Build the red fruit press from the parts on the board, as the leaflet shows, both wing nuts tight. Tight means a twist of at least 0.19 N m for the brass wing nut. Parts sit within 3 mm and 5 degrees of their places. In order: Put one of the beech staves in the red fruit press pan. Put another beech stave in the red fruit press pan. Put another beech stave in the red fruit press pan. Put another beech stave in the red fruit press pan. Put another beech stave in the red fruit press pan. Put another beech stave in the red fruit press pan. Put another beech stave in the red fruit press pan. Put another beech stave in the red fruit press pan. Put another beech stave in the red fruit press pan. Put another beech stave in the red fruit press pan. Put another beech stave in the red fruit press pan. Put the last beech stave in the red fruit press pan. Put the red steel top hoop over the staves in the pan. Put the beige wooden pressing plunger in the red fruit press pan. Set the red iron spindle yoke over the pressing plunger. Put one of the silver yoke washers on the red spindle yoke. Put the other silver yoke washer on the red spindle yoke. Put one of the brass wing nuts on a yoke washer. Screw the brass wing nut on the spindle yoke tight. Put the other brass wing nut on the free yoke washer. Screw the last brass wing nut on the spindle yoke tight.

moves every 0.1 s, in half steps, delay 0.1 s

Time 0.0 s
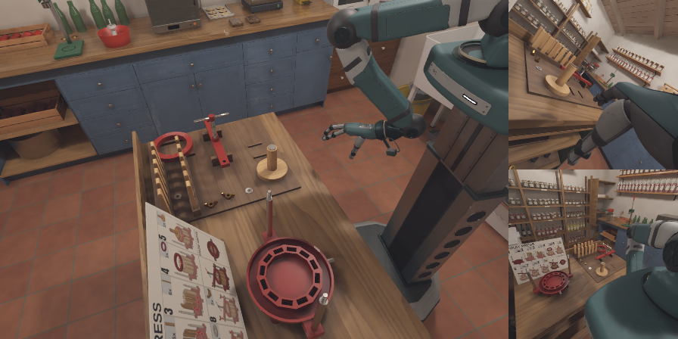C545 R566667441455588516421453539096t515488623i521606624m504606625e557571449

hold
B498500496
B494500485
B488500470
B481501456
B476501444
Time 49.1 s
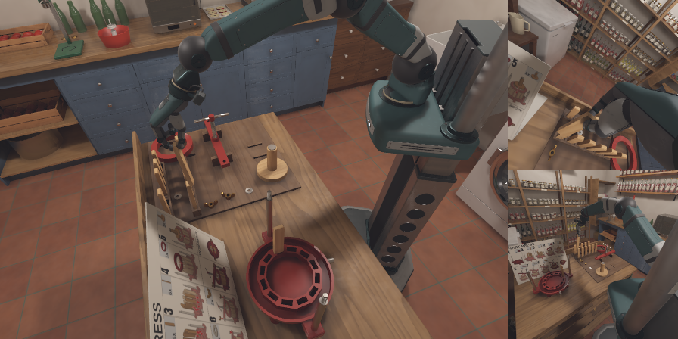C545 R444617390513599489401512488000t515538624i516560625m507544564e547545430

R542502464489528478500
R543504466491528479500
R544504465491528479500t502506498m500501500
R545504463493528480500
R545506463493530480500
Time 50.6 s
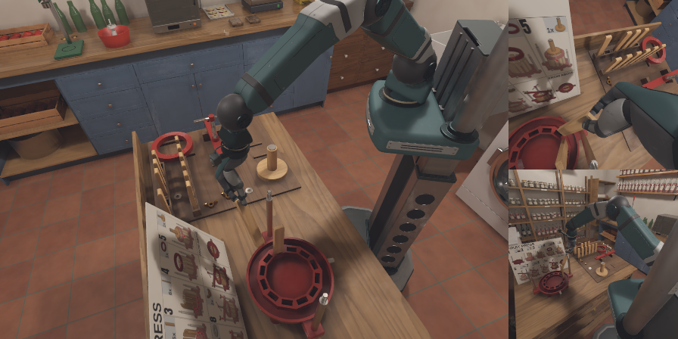C545 R485641361537581454438558552000t516537624i516560625m507545564e554544416

R514548483501498498500
R507526490
hold
hold
hold
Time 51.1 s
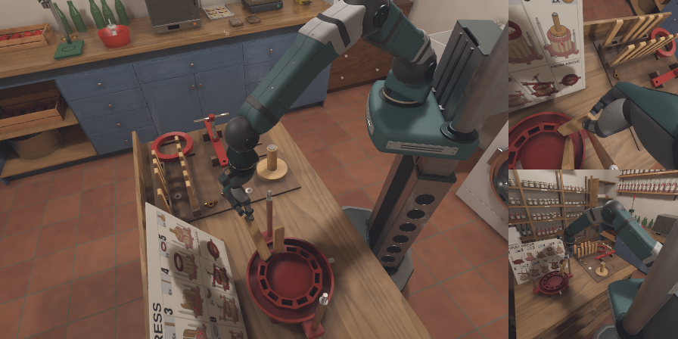C545 R488650357538581455438559552000t516537624i516560625m507545564e553548412

R499500502
hold
hold
hold
hold
R500502496500496500500
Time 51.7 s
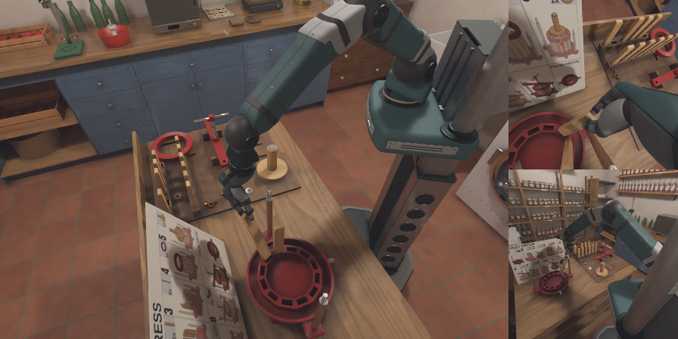C545 R488650358538581455438559552000t516537624i516560625m507545564e553548412

R501504494500494500500
R500508496500496500500
R501510498
hold
hold
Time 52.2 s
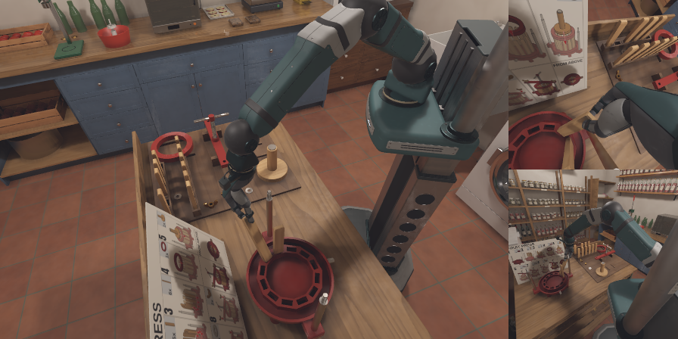C545 R488652357539581456436558551000t516538624i516560625m507545564e553550411

R503502504
R503502506
R503502506
R502502501
R502504496
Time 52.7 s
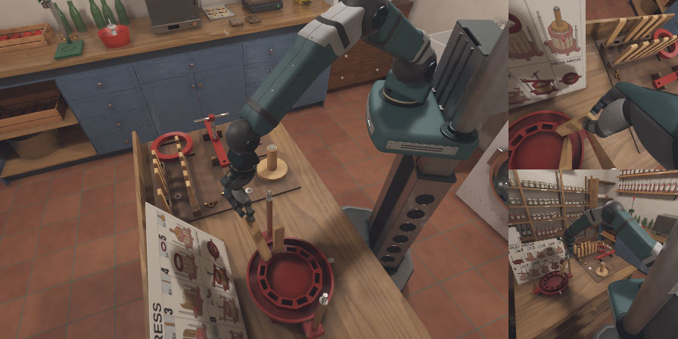C545 R489652358539581456436558551000t516538624i516560625m507545564e553549412

R505506496
R514500491
R521490486
R526486482t499505499
R525488479
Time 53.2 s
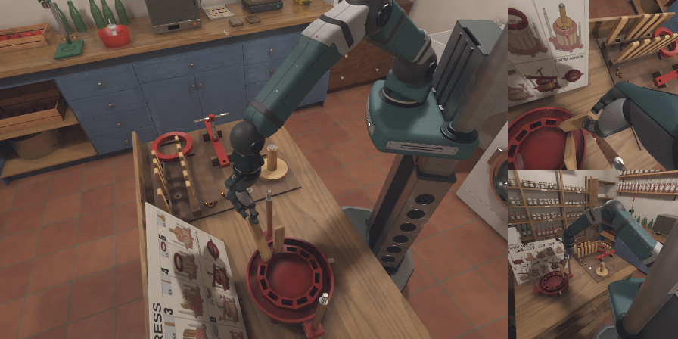C545 R492651355539581456436558550000t516538624i516560625m507545564e554548411

R520490472
R514492465t500507498
R514498462500500500500
R515500463
R519500469
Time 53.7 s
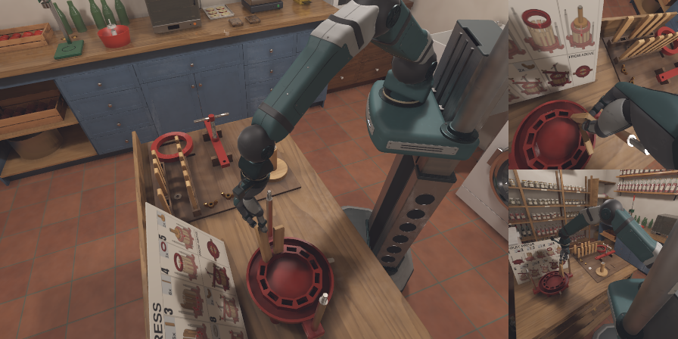C545 R496649347540580456437559550002t516536625i516560625m507545564e557548408

R520500475500500500500
R517504482
R510508490
R504508497
R503506499
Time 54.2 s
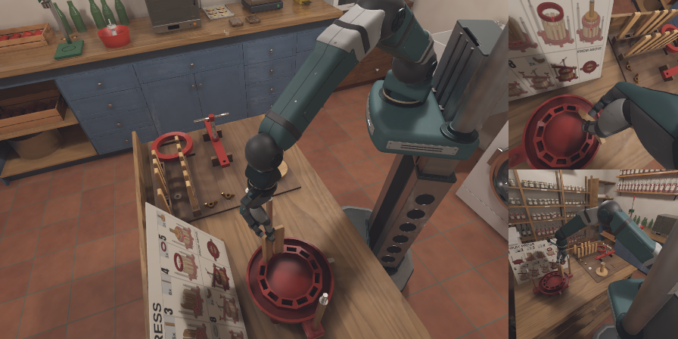C545 R500650342540580456437559550004t515534625i516563625m507545564e558549405

hold
R501502498
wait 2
Rt501507498i501494499
Rt500502500i500498500
Rt500499500i500501500
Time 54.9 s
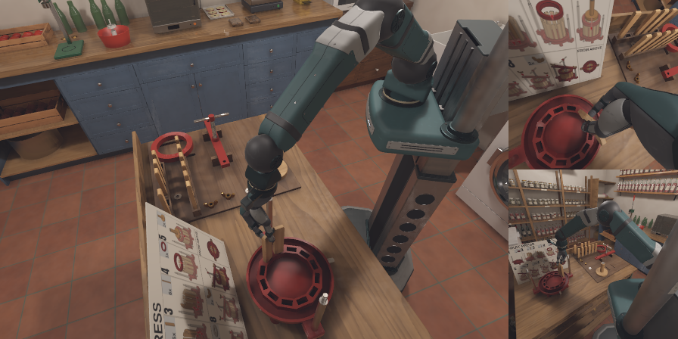C545 R500651342540580456437559550005t515534625i516563625m507545564e558549405

Rt500497500i500503500
Rt500496500i500506500
Rt500486499i500513500m500501503
Rt500488499i500511500m500500506
Rt500493499i500503500m499500506
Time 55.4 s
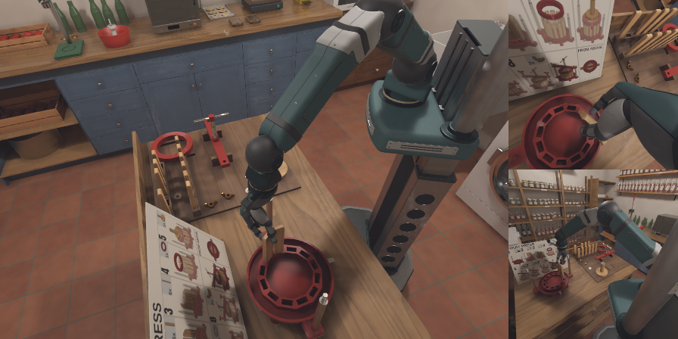C545 R500651342540580456437559550019t515525625i516572626m507545566e558549405

Rm499499505
Rm500499504
Rm500500502
Rm500500502
Rm500500502
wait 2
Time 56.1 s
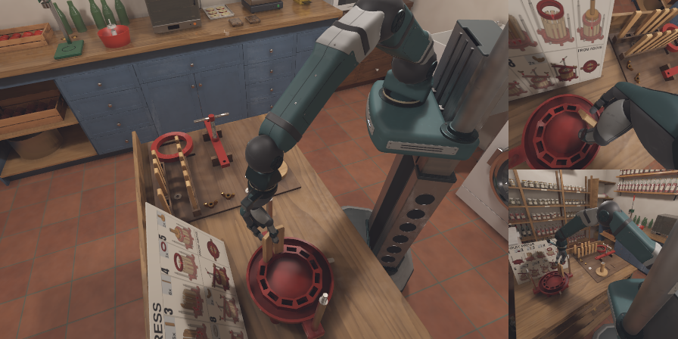C545 R500651342540580456437559550022t515521625i516572626m506544574e558549405

R502472501
R498448504499498502500
R480450516498494504500
R459468530496488507500
R438488544496482512500
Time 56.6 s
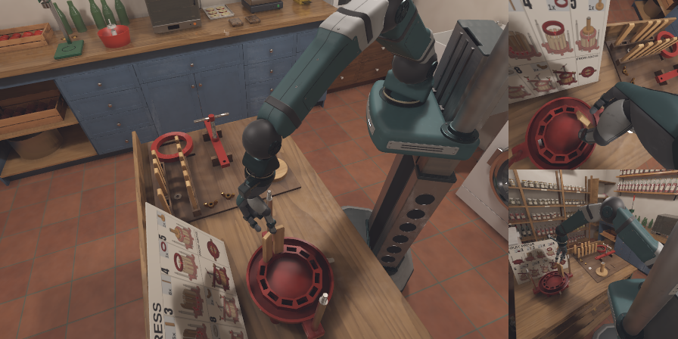C545 R497642345540581456434558547022t515521625i516572626m506544574e560545407

R428500554496478516500
R422504560497474519500
R420506559499474520500
R420506559501474519500
R420504559501474519500
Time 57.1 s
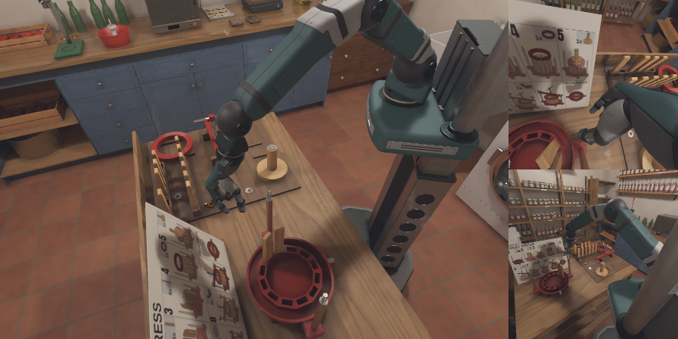C545 R477643359536585462417548529022t515521625i516572626m506544574e553547415

R420504559502474522500
R420502559504474522500
R422504560507476522500
R423504559507476522500
R424504557509474521500
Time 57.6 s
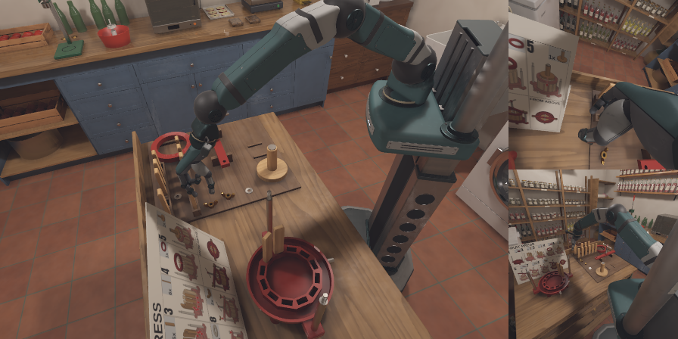C545 R455644376527593474405530509022t515521625i516572626m506544574e545552421

R427504556511474522500
R428504554511476522500
R430504553514476521500
R430504553514476521500
R431504552514478521500
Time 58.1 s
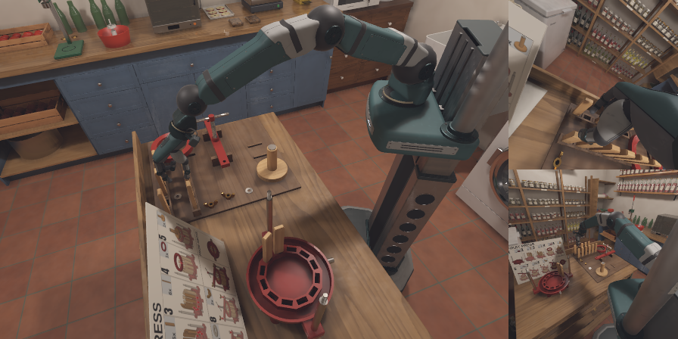C545 R435645390513599490401512488022t515521625i516572626m506544574e537562427

R431504552516478520500
R434504551516478520500
R442506544516482517500
R453504536513486514500
R473502522509492509500
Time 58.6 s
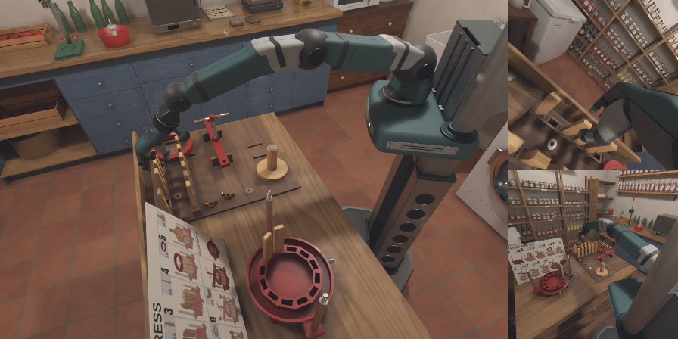C545 R417646404497600506405499469022t515521625i516572626m506544574e531576432

hold
hold
R502498501499500502500
hold
R500500500
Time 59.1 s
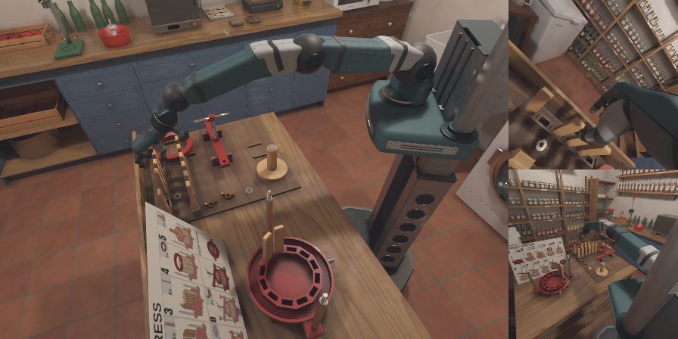C545 R415646406493599508406496467022t515521625i516572626m506544574e530579433

hold
hold
R500524500
R500548500
R500554500
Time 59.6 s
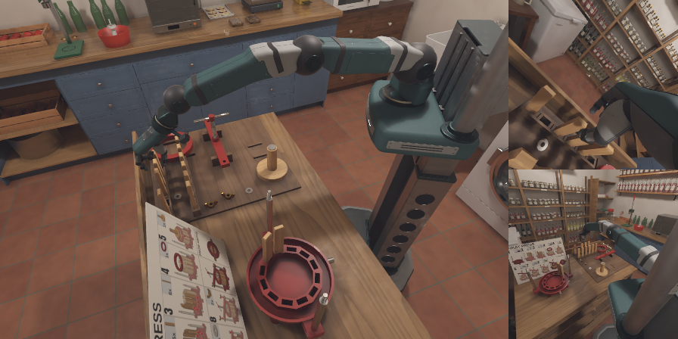C545 R415650406493599508406496467022t515521625i516572626m506544574e529580433

R500544500
R502526501
hold
hold
hold
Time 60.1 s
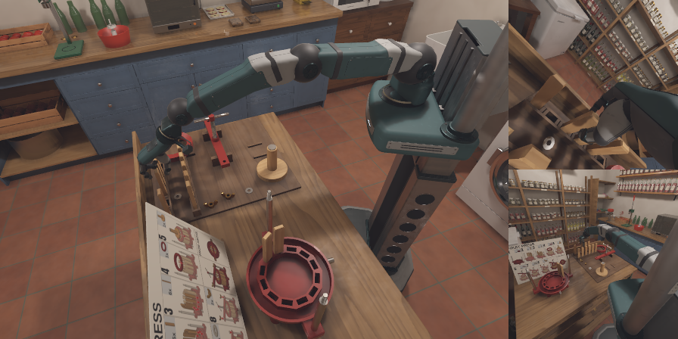C545 R415658406493599508406496467022t515521625i516572626m506544574e529585433

Rt500505500i499494500
hold
Rt500505500i500494500
Rt500505500i500493500
Rt500504500i501493500
Rt500505500i501493500
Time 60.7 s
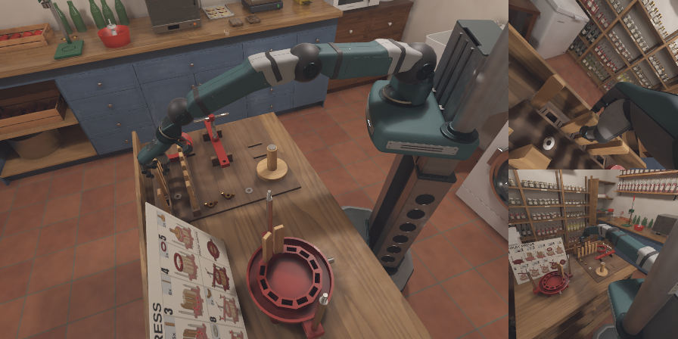C545 R415658406493599508406496467013t515526625i515566626m506544574e529585433

Rt500505500i501493500
Rt500505500i501494500
Rt500505500i501493500
Rt499501500
Rt500504499i500494498m500500499
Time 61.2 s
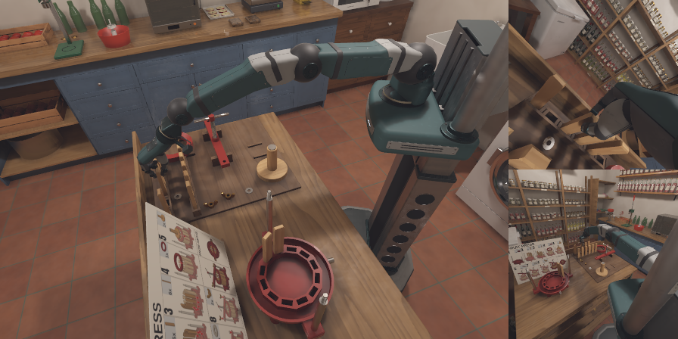C545 R415658406493599508406496467003t515532625i516557627m506544574e529585433

Rt501507497i501492496m500500497
Rt501508497i501494497
Rt501511497i502491497m500500497
Rt500510498i501491498m500500497
Rm500500497
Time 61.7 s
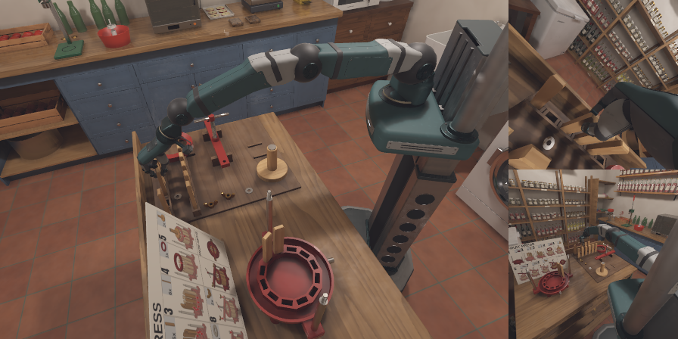C545 R415658406493599508406496467002t515533624i516556626m506544571e529585433

hold
R499484502i502490497m500500497
R499458502
R509440491500498500500
R527436476500496500500t501509498m500500497
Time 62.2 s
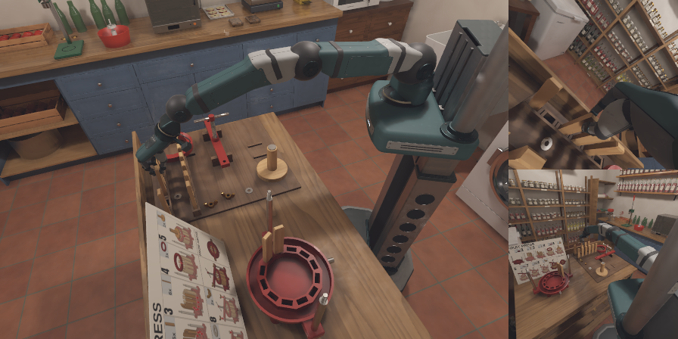C545 R415654406493599508406496467002t515533625i516555626m506544567e529583433

R546444457498494499500
R561454442498492499500
R569462435498490499500
R571464431497490501500
R571464431497490501500
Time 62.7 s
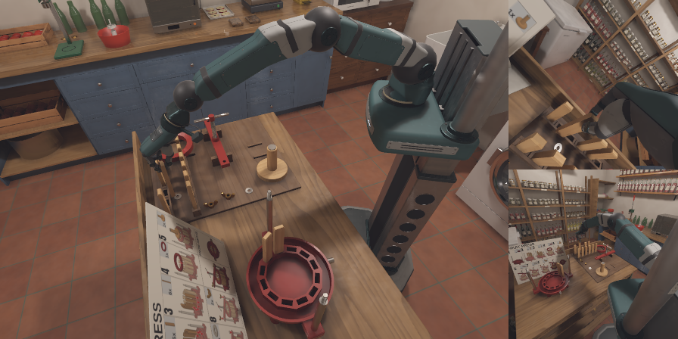C545 R427640394492599506408495461002t515533625i517555627m507544564e537561429

R571466431498490499500
R570468429498488499500t503509498
R573472428498488499500
R574476426498488499500
R576480427498488499500
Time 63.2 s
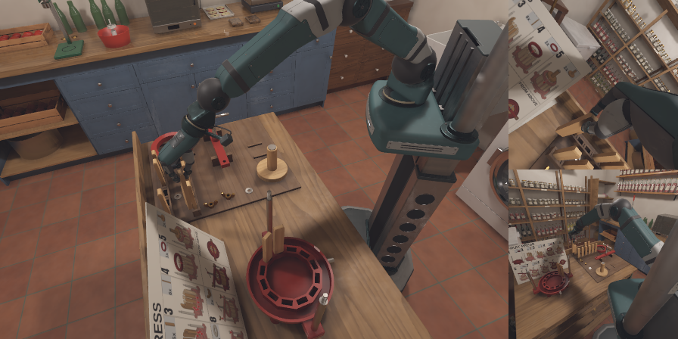C545 R447631375491600503413493452002t516533625i517555627m507544564e549546423

R575486424498486499500
R575492424498486499500
R576498425496486498500
R576500425496486498500
R576504425498486499500
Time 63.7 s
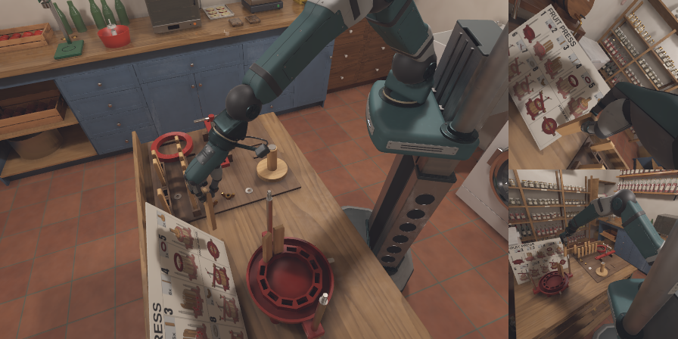C545 R466628355491600500419492441002t516533625i517555627m507544564e559539418

R576506425498486499500
R576508425496486498500
R576506425496486500500
R576506427497484501500
R576508427498484499500
